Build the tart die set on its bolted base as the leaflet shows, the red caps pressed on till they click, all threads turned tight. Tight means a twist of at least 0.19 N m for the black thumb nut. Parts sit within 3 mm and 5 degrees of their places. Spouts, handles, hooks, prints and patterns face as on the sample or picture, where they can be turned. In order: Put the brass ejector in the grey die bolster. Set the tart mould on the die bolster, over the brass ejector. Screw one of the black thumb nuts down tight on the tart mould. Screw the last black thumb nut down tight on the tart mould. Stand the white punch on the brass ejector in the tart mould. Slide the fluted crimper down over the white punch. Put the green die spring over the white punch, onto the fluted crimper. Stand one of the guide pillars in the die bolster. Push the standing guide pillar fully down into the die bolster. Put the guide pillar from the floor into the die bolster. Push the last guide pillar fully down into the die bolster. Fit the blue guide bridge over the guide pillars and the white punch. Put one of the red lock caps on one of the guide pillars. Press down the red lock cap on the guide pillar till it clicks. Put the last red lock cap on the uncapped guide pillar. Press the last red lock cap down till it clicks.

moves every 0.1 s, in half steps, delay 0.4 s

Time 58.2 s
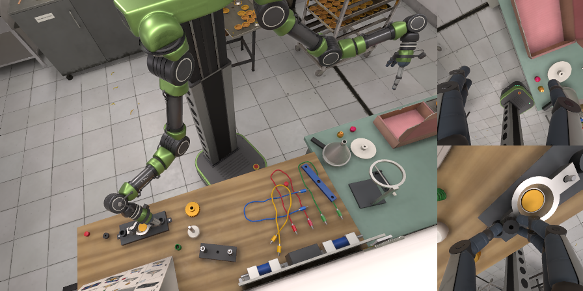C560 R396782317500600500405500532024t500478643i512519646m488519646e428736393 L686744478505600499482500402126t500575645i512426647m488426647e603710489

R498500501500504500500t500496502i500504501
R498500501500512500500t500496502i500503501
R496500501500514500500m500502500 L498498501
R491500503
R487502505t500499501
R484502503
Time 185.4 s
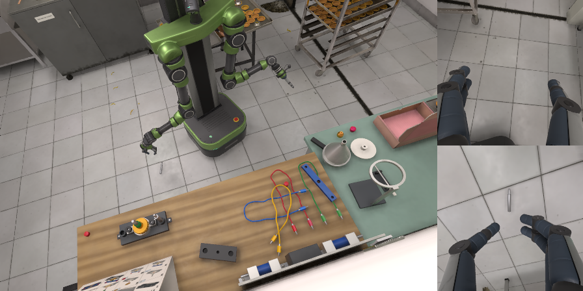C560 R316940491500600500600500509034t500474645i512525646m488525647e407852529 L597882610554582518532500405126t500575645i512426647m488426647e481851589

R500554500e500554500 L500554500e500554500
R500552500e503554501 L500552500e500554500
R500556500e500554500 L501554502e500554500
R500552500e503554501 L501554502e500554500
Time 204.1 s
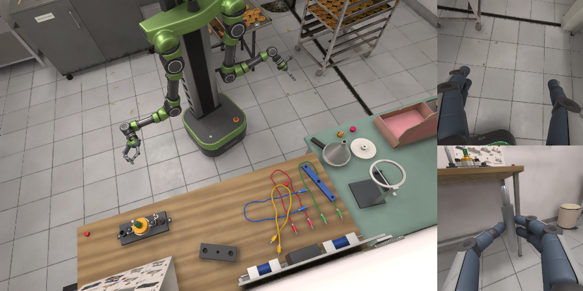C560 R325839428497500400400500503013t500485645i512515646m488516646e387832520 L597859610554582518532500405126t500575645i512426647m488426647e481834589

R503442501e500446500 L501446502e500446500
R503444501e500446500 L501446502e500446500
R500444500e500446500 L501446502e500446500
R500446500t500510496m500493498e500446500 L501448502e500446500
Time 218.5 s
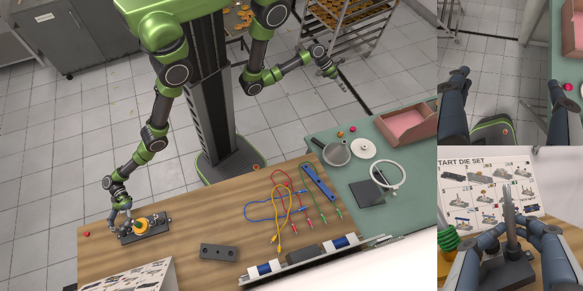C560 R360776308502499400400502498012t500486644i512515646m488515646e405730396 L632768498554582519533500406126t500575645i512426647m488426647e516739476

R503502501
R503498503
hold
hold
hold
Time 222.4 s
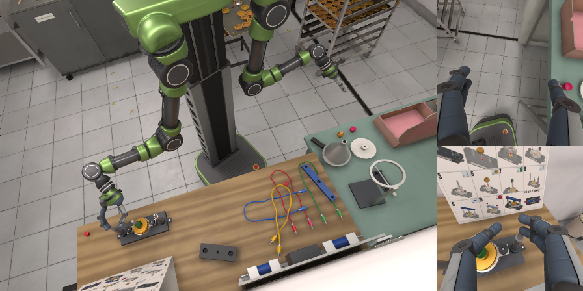C560 R365754307500551414401488493027t500477645i512522647m488522646e420736400 L631768497554582519533500406126t500575645i512426647m488426647e516739476

R502518499
R502522499
R502526499
R504528499m500499501
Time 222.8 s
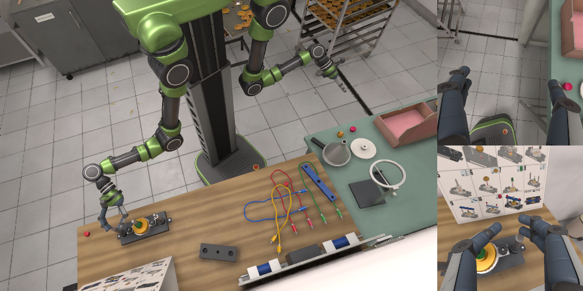C560 R365756307499550414401487493028t500477645i512522647m488522646e420736400 L631768497554582519533500406126t500575645i512426647m488426647e516739476

Rm500499502
R501528497
R501526497
hold
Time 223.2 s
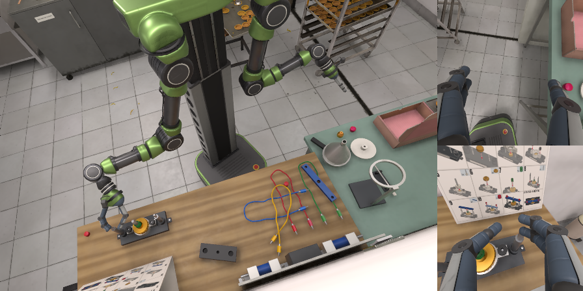C560 R365756307499549413401486493028t500477645i512522647m488522646e421736400 L632768497554582519533500406126t500575645i512426647m488426647e516739476

Rm500496501
hold
Rm500495501
hold
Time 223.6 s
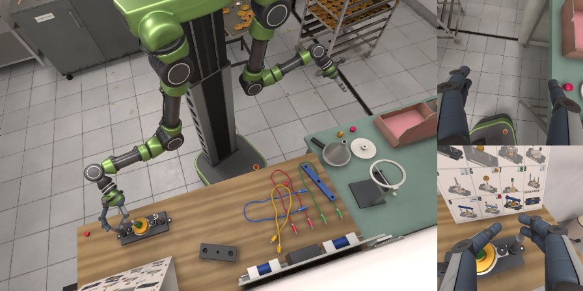C560 R366756307498549413401485493028t500477645i512522647m488524646e421737400 L632768498554582519533500406126t500575645i512426647m488426647e516739476

R502526499m500495501
R504530499
R504534499
R506536498
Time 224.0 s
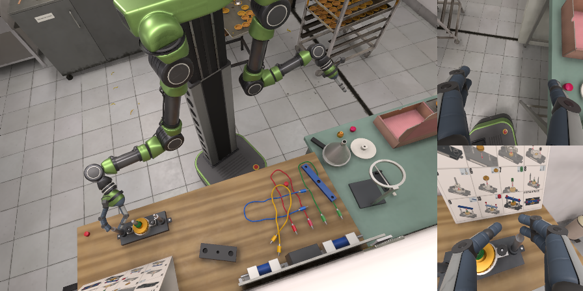C560 R366756307498549413401485493028t500477645i512522647m488523647e421737400 L632768498554582519533500406126t500575645i512426647m488426647e516739476

R506536498
R506536500
R504536501m500498500
R504536501
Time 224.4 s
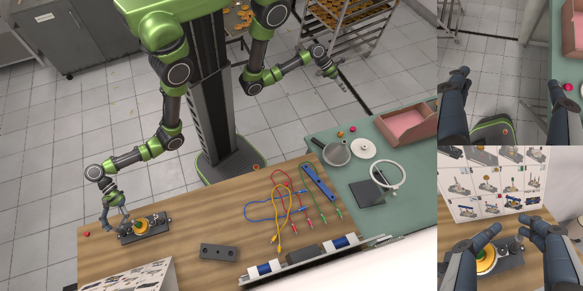C560 R366757307498549413401485493027t500477645i512522647m488521647e421737400 L632768498554582519533500406126t500575645i512426647m488426647e516739476

R504536499
R502538499
R502538499m500499501
R502538499
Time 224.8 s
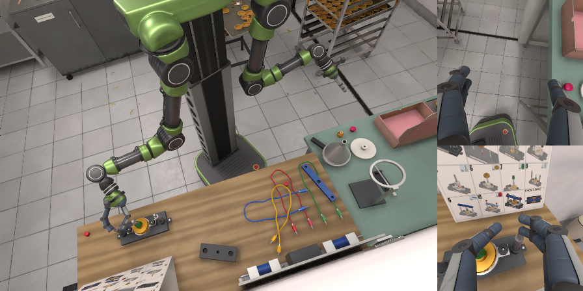C560 R366759307498549413401485493027t500477645i512522647m488521646e422737401 L632768498554582519533500406126t500575645i512426647m488426647e516739476

R502540499m500500502
Rm500500502
Rm500500502
hold
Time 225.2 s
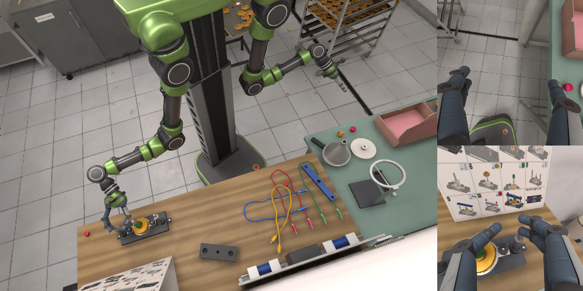C560 R366760307498549413401484493027t500477645i512522647m488520646e422737401 L632768498554582519533500406126t500575645i512426647m488426647e516739476

Rm500500502
hold
Rm500499503
hold
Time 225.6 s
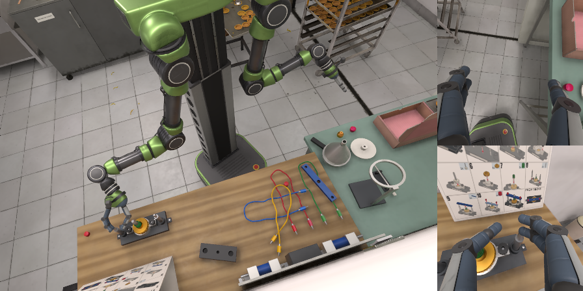C560 R366760307498548412402484493027t500477645i512522647m488521646e422737401 L632768498554582519533500406126t500575645i512426647m488426647e516739476

R503536497
R501522497
R501504497
R499488498m500497501
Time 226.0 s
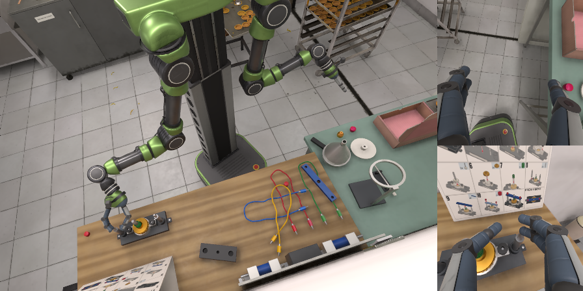C560 R366760307498548412402483493028t500477645i512522647m488523646e422737401 L632768498554582519533500406126t500575645i512426647m488426647e516739476

R506472500t500496500i500503500m500501501
R529464505t500495500i500505500m500503500
R561460511501498497500m500504499
R598462519504498499500m500503498
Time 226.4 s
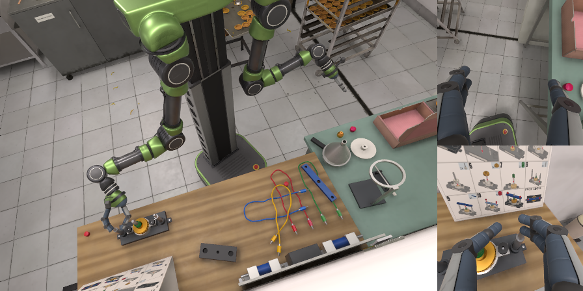C560 R366760307498550413401485494028t500477645i512522647m488523648e422737401 L632768497554582519533500406126t500575645i512426647m488426647e516739476

R622464521508496499500
R636470525513494500500
R638476524516492499500
R638482526517492500500
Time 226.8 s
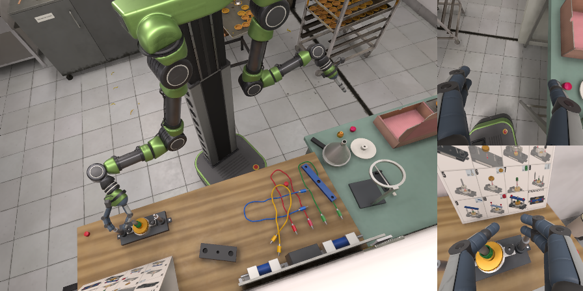C560 R372755307500551414401488493036t500473646i512526647m488525648e424738402 L631767497554582519533500406126t500575645i512426647m488426647e516739476

R639486528519492500500
R639488530519492500500
R639490530519492500500
R639494530519490500500
